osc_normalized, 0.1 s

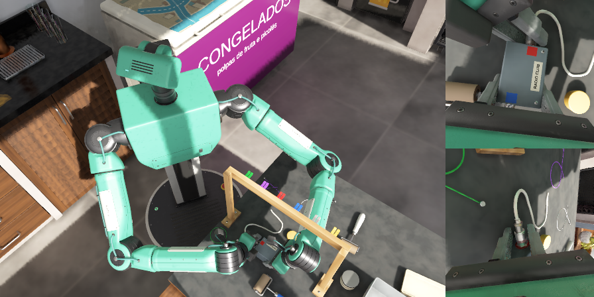R 493 160 830, -38 62 -69, -36 59 73, 27. L 564 195 826, -43 -26 -86, -52 86 0, 60. Base. Camera 939 -44 2047, -58 15 -80, 32 94 -6

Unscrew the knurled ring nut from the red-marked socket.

[0.000, 0.000, 0.000, 0.002, 0.006, 0.001, 1.00, 0.000, 0.000, 0.000, 0.000, 0.000, 0.000, 0.09, 0.000, 0.000, 0.000]
